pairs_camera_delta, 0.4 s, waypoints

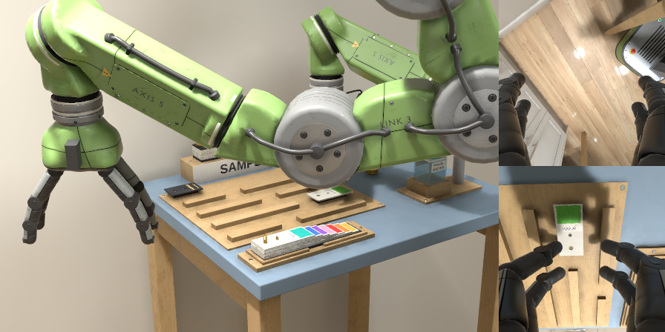R 139 12 1324, 3 95 33, 51 27 -82, 44, tips 18 -30 147, 18 30 147, -18 30 147, -18 -30 147. L -201 78 926, 1 91 41, 100 0 -2, 126, tips 18 74 147, 18 -74 147, -18 -74 147, -18 74 147. Base. Camera 1368, -3 -94 -34

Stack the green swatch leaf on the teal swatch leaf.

R: position x=+12 y=+14 z=+34 rotation rx=+0.7 ry=+0.6 rz=+0.1 grip=-1 thumb thumb_x=+0 thumb_y=+0 thumb_z=+0 index index_x=+0 index_y=-1 index_z=+0 middle middle_x=+0 middle_y=-1 middle_z=+0 ring ring_x=+0 ring_y=+1 ring_z=+0 | L: position x=+0 y=+1 z=+0 rotation rx=+0.0 ry=+0.0 rz=+0.1 | base forward=+1 left=+0 turn_left=+0.0
